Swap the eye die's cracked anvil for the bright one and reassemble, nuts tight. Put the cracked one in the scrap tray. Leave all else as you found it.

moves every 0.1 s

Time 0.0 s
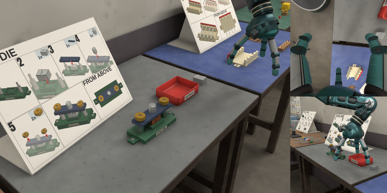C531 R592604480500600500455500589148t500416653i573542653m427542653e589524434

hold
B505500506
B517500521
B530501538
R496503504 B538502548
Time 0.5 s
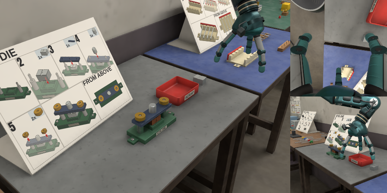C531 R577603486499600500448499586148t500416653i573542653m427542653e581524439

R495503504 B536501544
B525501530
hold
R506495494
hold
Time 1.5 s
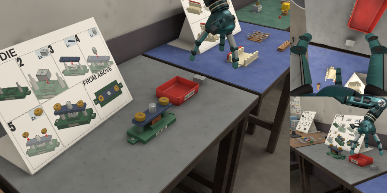C531 R561604492500600500442500582148t500416653i573542653m427542653e567523446

hold
hold
R499500501
R498495501e500494500
R499486500e500484500
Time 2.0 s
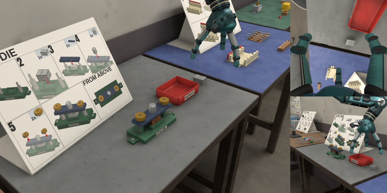C531 R562602492500600500442500582148t500416653i573542653m427542653e567523446

R501477499e500481499
R501474498e500480499
R501474499e500477501
R500477500e500476501
R500483500e500476501
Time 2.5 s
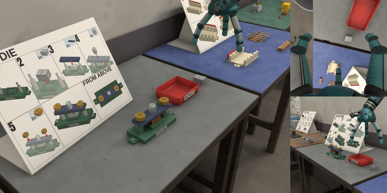C531 R562589492500600500442500582148t500416653i573542653m427542653e567511446

R500491500e500485501
hold
hold
hold
hold
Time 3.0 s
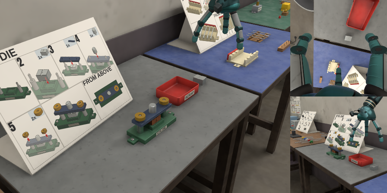C531 R562587492500600500442500582148t500416653i573542653m427542653e567507446

R491500499500496500500t500504500i497498500m503498500
R482501497500491500500t500509500i492495500m508495500
R474502493500487500500t500512500i490494500m510494500
R468503490500484500500t500510500i491495500m509495500
R465505487500482500500t500507500i491495500m509495500
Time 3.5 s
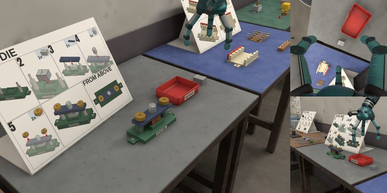C531 R550588488500600500426500567125t500429653i562536653m438536653e560509443

R465506485500482500500t500505500i491495500m509495500
R467507483500482500500t500505500i491495500m509495500
R468509480500481500500t500506500i491495500m509495500
R470510477500481500500t500507500i490494500m510494500
R471511475500482500500t500508500i490494500m510494500
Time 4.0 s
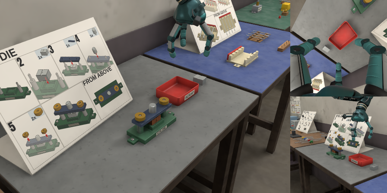C531 R532593478500600500407500537098t500438653i548528653m452528653e550518432

R473511473500482500500t500508500i490494500m510494500
R475511471500481501500t500508500i490494500m510494500
R479512469500481501500t500508500i490494500m510494500
R482514468500482500500t500508500i489494500m511494500
R484514467500482500500t500510500i489494500m511494500
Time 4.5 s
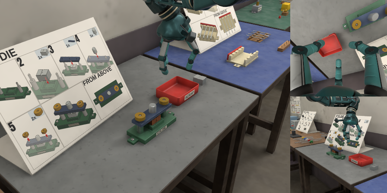C531 R520600461500600500400500503067t500451653i533519653m467519653e546529416

R486514466500482500500t500512500i494497500m506497500
R489514465500482500500t500512500i495497500m505497500
R492514466500482500500t500513500i497498500m503498500
R495513471500485501500t500504499i494496498m506496498
R498510478500489501500t500515495i479488491m521488491
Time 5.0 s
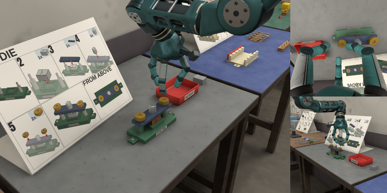C531 R515607444500600500404500472043t500466652i524514652m476514652e550539400

R499505489500494500500t500504500i499500500m501500500
Rt500510498i491495497m509495497
R500500500t500497502i510506504m490506504
hold
hold
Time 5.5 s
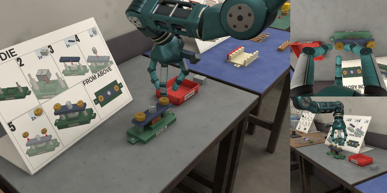C531 R515608442500600500405500469037t500472652i523513652m477513652e551540398

hold
hold
hold
R499508500
R498516500
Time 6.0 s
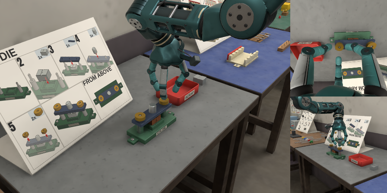C531 R515610442500600500405500469041t500471652i525514652m475514652e551540398

R498518499
R499516499
R500512500
R500508500
R500504500
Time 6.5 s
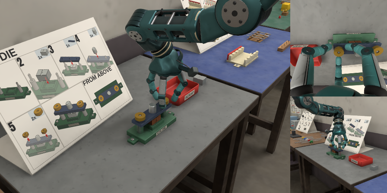C531 R515617442500600500405500469041t500471652i525514652m475514652e548538399

hold
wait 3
Rt500505500i495497500m505497500
Rt500511500i491495500m509495500
Rt500504499i494497498m506497498
Rt500515494i480489490m520489490
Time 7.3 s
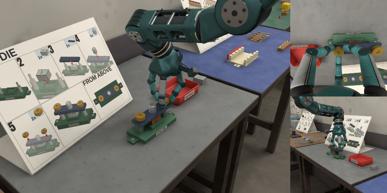C531 R514617442500600500405500469028t500478652i519511652m480512652e548538399

Rt500523486i470483478m532482477
Rt500519490i474485483m527484482
R500499500500498500500m528484482
R499499501500495500500t500518490i473485481m530483479
R499499501500490500500
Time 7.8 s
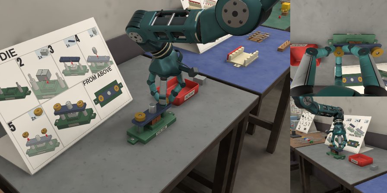C531 R514617442500600500407500464023t500481650i517510651m481511651e548538399

R499499501500484500500
R499499501500477500500m530483480
R499499501500470500500
R499499500500461501500t500520489i471484479m531482478
R499499500500452501500t500518490i472485481m529484480
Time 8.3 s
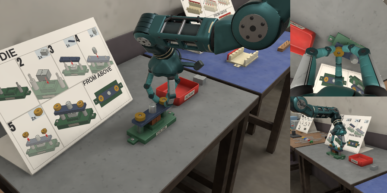C531 R514617442500600499441499419023t500481650i517510651m482511651e555543393

R499499500500447501500t500520489i471484479m531483478
R499499499500446501500t500523487i467482475m534481474
R499499499501447501500t500526484i464480470m538479469
R499499499501449501500t500527483i463479468m539478467
R500499499500453501500i463479468m539478467
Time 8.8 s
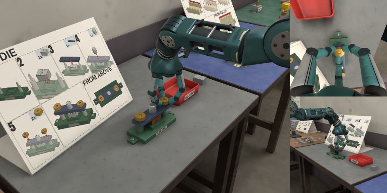C531 R514617443500600500534500406022t500483649i517510650m482511651e570549385

R500499498500461501500i462479468m539478467
R500500498501472500500
R500499498501486500500i463480468m540478466
Rt500524485i464480470m539479468
Ri464481471m538479469
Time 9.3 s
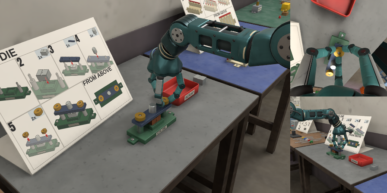C531 R514617442500600501564500423022t500483649i517510650m481511651e573550384

Rt500526484i462480468m540478467
Rt500516491i475487484m527485483
R501498498499501500500t500503499i495497498m505497498
R501497498499502500500t500499500i501500500m499500500
R501497498t500499500
R501497498500506500500t500499499i501501499m499501499
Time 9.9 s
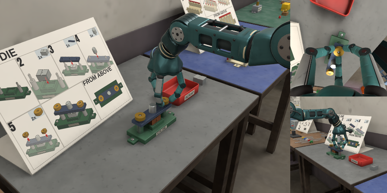C531 R514616442500600500562500421027t500479651i519511651m479512652e573550384

R500497498500516500500t500499499i501501499m499501499
R500498499500527500500t500498499i503501500m497502500
R500498500499539500500i502501500
R500499500500547500500
R499499500500551500500i502501500
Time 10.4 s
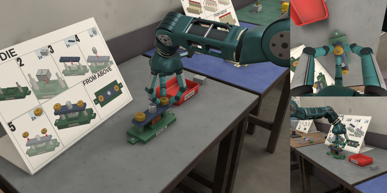C531 R514615442500600500501500400033t500477650i521512651m477513651e569549385

R499499500500552499500t500497502i503502501m499501501
R499499501500553499500t500496502m498501501
R499500500500553500500t500495502i503502501
R500500500500552500500i502501501
R500500500499552499500
